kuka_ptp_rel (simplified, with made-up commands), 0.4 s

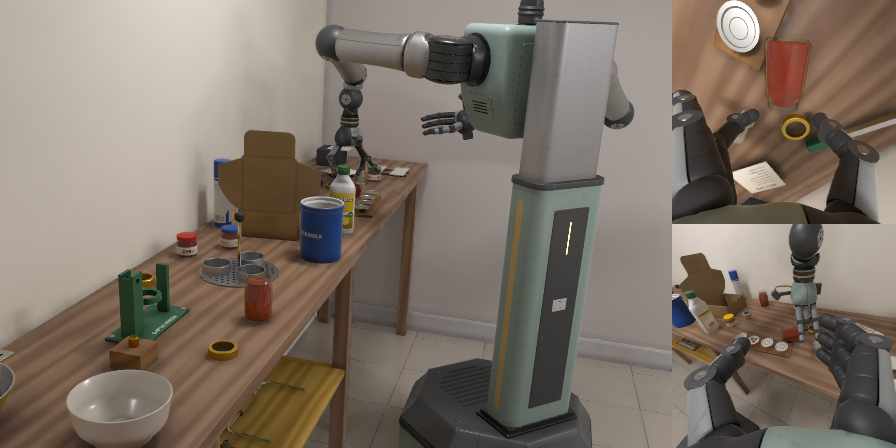R joints 28 59 -52 128 -19 4 144, 454 -7 226, 30 93 -20, 95 -31 0, 79, tips 0 -49 145, 23 47 147, 0 47 147, -23 47 147. L joints 96 31 -116 83 -68 7 41, 587 215 74, 0 0 -100, 20 98 0, 62, tips 0 43 145, 23 -98 134, 0 -37 147, -23 -102 130. Torso joints 689. Base. Camera -1400 1315 590, 84 -45 -29, -46 -89 4

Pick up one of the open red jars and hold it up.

R: GRIP(79.1)
L: PTP_REL {A1 -1.37, A2 -0.51, A3 -0.24, A4 -0.98, A5 1.00, A6 -0.65, A7 -0.29}
L: GRIP(64.6)
L: SET_index({index_x 0.0, index_y -0.3, index_z -1.0})
L: SET_ring({ring_x 0.0, ring_y 1.4, ring_z 2.0})
